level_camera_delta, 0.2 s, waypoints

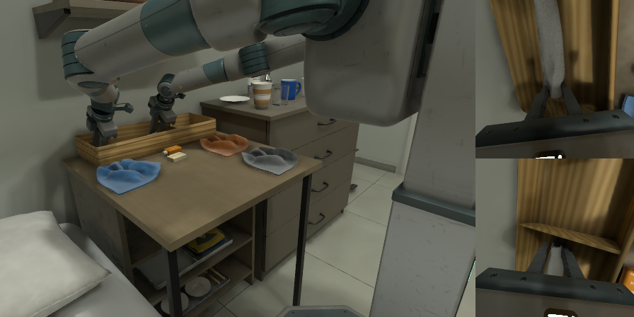R -348 370 1195, -38 85 36, 61 53 -59, 35. L -510 369 1025, -38 85 37, 61 53 -59, 35. Base. Camera 1160, 0 37 93, 100 1 0

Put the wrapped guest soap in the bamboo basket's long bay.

R496495503501500500509 L496494504500500501509 B500500500
